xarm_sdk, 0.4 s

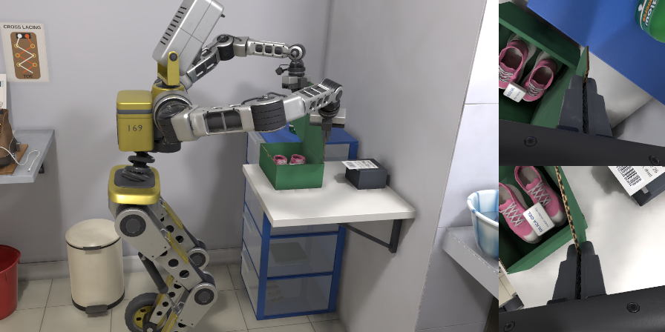R 552 -131 217, 21 47 -86, 92 -38 1, 2. L 552 210 231, 5 -9 -99, 91 41 1, 2. Base. Camera -44 -1597 722, 21 90 -37, 98 -21 5
right.set_servo_cartesian([552.4, -130.6, 216.6, 179.1, -30.6, 68.0])
right.set_gripper_position(16)
left.set_servo_cartesian([551.8, 210.4, 231.2, 179.3, 5.9, 114.0])
left.set_gripper_position(16)
base.move(0.0, 0.0, 0.0)

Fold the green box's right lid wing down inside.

right.set_servo_cartesian([532.2, -117.7, 216.4, 179.8, -30.5, 50.7])
right.set_gripper_position(2)
left.set_servo_cartesian([536.6, 200.2, 231.0, 179.7, 6.3, 131.2])
left.set_gripper_position(0)
base.move(-0.1, 0.0, 0.0)
